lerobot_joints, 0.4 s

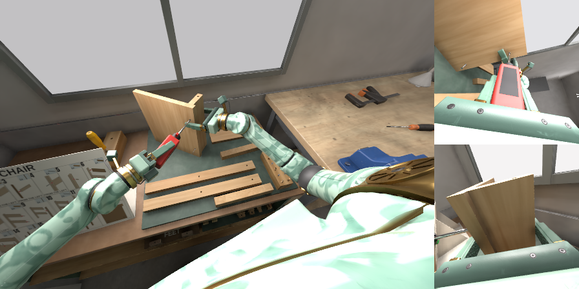R joints 23 29 -20 98 -118 35 -44, 595 -166 228, 76 62 -18, 63 -78 -1, 95. L joints 43 38 -66 113 -139 12 65, 461 -25 248, 44 -89 -11, -37 -29 88, 42. Torso joints 364. Base. Head -27 50. Camera 126 -34 625, 57 -29 -77, -45 -89 0
{"right_j1.pos": 23.2, "right_j2.pos": 29.5, "right_j3.pos": -19.6, "right_j4.pos": 98.3, "right_j5.pos": -118.4, "right_j6.pos": 34.6, "right_j7.pos": -44.0, "right_grip.pos": 86, "left_j1.pos": 43.2, "left_j2.pos": 37.6, "left_j3.pos": -65.8, "left_j4.pos": 112.7, "left_j5.pos": -139.0, "left_j6.pos": 11.6, "left_j7.pos": 64.5, "left_grip.pos": 38, "t1.pos": 363.6, "forward.pos": 0.0, "left.pos": 0.0, "turn_left.pos": 0.0, "pan.pos": -26.8, "tilt.pos": 50.4}

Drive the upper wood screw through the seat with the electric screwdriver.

{"right_j1.pos": 22.7, "right_j2.pos": 29.3, "right_j3.pos": -20.0, "right_j4.pos": 99.3, "right_j5.pos": -119.1, "right_j6.pos": 34.7, "right_j7.pos": -43.7, "right_grip.pos": 54, "left_j1.pos": 44.2, "left_j2.pos": 35.9, "left_j3.pos": -65.8, "left_j4.pos": 111.6, "left_j5.pos": -140.2, "left_j6.pos": 13.7, "left_j7.pos": 63.9, "left_grip.pos": 29, "t1.pos": 363.7, "forward.pos": 0.0, "left.pos": 0.1, "turn_left.pos": 0.0, "pan.pos": -26.8, "tilt.pos": 50.4}
